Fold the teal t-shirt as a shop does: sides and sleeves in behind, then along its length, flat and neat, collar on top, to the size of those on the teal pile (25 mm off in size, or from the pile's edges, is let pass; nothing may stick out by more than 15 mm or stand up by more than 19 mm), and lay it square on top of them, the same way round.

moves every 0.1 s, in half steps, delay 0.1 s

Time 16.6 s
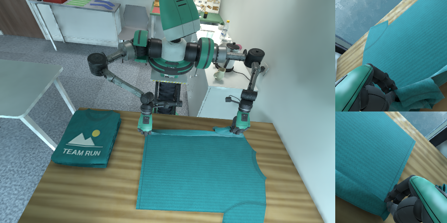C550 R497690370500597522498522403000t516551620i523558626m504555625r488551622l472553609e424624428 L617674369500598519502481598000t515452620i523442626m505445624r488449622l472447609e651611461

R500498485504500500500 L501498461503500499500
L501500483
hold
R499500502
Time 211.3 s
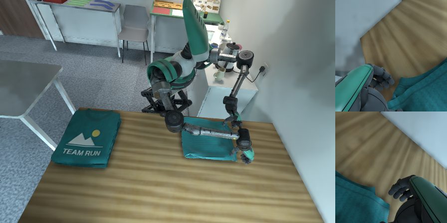C550 R626693340485599501599515492058t515510625i521583625m504583626r487584622l473587609e528652361 L628698395485599500401485502052t515487624i521420625m504420625r487419622l472417609e643621470

R496522500500498494500 L497512501500500496500
R497526501500498494500 L498514499e496500494
R497522501 L500512500501500498500e496500494
R497514501 Le497498497
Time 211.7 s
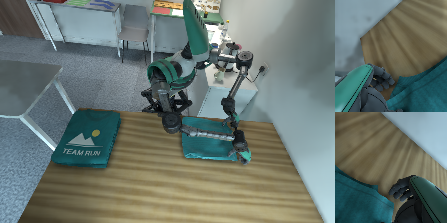C550 R625698340489599501599511493059t515510625i521584625m504584626r487584622l473587609e525655360 L628700395488599500401488502052t515487624i521420625m504420625r487419622l472417609e643621469

L499502502
hold
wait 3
R500500500 L500500500
R500504500 L500504500
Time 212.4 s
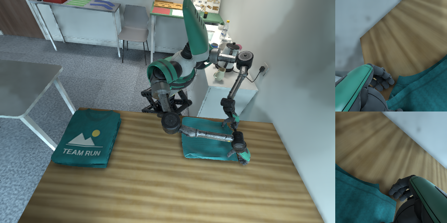C550 R625699341489599501599511493059t515510625i521584625m504584626r487584622l473587609e525655360 L628701395488599501401488502052t515487624i521420625m504420625r487419622l472417609e642621468

R500508500 L498506499
R497510501 L498508499
R497508501 L497508501
R498508499
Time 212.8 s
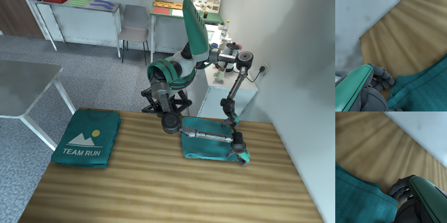C550 R625700341489599501599511493059t515510625i521584625m504584626r487584622l473587609e525656361 L628702395488599500401488502052t514487624i521420625m504420625r487419622l472417609e642622468

R500510500 L499508502t501500500
R498512499t501499500m500501500
Ri500501500
R498512499 L500510500
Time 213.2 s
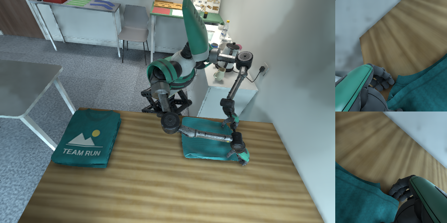C550 R625700341491600501599509493059t515510624i521583625m504583625r487584622l473587609e524656361 L628702395488599500401488502052t515487624i521420625m504420625r487419622l472417609e642622468

Rm499501500
hold
Ri500501500m499502500 Lm500499500
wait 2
R498512499i500502500
R498516499500500500500 L498512499501500498500
R498516499501500498500m500502500 L498512499502500496500i499500501
R498518499500500496500i500502501 L497512501500500494500
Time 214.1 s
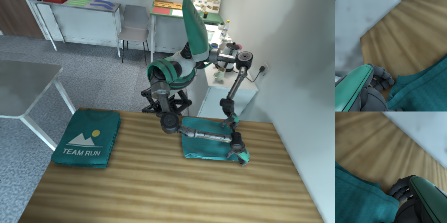C550 R625701341492600500599508493059t515510624i521584625m503584625r487584622l473587609e523657361 L627702395490599500401490502052t515486624i521419625m504419625r487419622l472417609e642622467

R498518499500500496500t501499500m501502501 L500514500501500492500
R498518499500500496500 L500514500503500493500t502501501
Ri501503500m501499500 L500514500502500494500
Rm500498500 Li501500499
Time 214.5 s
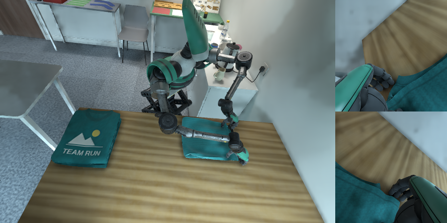C550 R625701341496600500600504493062t514509624i521585626m504586626r487584622l473587609e522657360 L627702395494600500400494502052t515486624i520420626m504419625r487419622l472417609e641622466

R498518499t502500500 L500514500
Ri500501500 L500514500
hold
L500512500
R499516497t503500501i500499500
hold
Lt502501500
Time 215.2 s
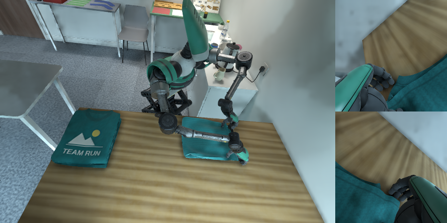C550 R625701341495600500600505493061t514509624i521585626m504584625r487584622l473587609e522657360 L627702395493600500400493502052t515486625i521420625m504419625r487419622l472417609e641621467

hold
Lt502501500
Rt503501501
Ri499499500
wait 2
Rt503501500 L500514500502500501500
R496518498503500499500t502501500i500499500m500498500r500499500l500499500 L500514500501500503500t501499500i500502500m500502500r500501500l501501500
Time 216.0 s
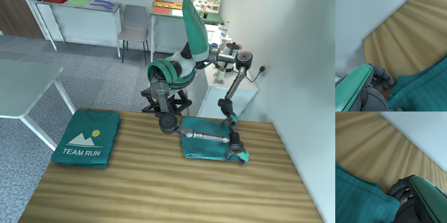C550 R625701341495600500600505493060t515509625i520584626m504584626r487584622l473587609e522657360 L627702395494600500400494502052t515487624i521420625m504419625r487419622l472417609e641622467

Rt501502500m500499500r500495500l500495500 L500514500501500503500t500495500i500503500m500501500r500506500l501506500
R494516498502502501500t501512499i500493499m500496499r500494500l500494500 L498514499t500499500i500502500m500501500r500502500l500503500
R494516500t502524497i500487499m500493499r500495500l500495500 L496512498502500501500t500496500i500502500m500501500r500505500l500504500
R494516500t503530494i500484498m500491498r500496500l500497500 L496512500t501482497i500509499m500505499r500503500l500503500
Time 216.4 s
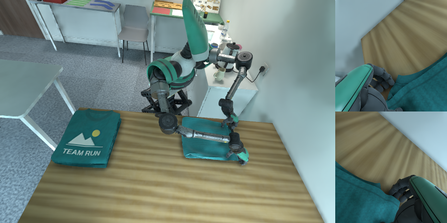C550 R624701341494600501600506492054t514513624i520580625m504581625r487580622l473581610e522657360 L627702395491600500400491503049t515485624i521422625m504420625r487423622l472421609e642622467

R496516498t503530494i500486498m500490499r500495500l500495500 Lt503470493i499516497m500509498r500504500
R496516498t502519496m500491499r500492500l500492500 L498514499500500500500t504465489i499519496m500511498r500503500l500503500
R498516499502500501500t501505500i500496500r500491500l500491500 L500514500t503471491i499515497m500510499r500505500l500505500
R498516499t500499501m500496500r500492500l500492500 L500510500502498501500t501487497i500508499m500507500r500507500l500507500
